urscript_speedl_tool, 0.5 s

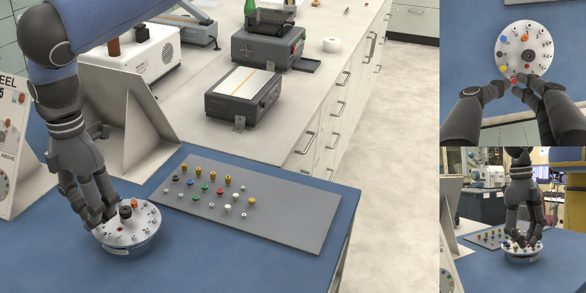R -240 571 641, 8 99 -6, 81 -10 -58, 4, tips 0 -15 177, 15 15 178, -15 8 177. Base. Camera 659, 0 55 84, 100 0 0

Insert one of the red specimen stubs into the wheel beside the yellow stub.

speedl(in_tool([0.003, 0.001, 0.001, 0.00, 0.00, 0.00]), a=5)
rq_move(255)
set_thumb([0.000, 0.000, 0.000])
set_index([0.000, 0.000, 0.000])
set_middle([0.000, 0.000, 0.000])
set_base([0.000, 0.000, 0.000])
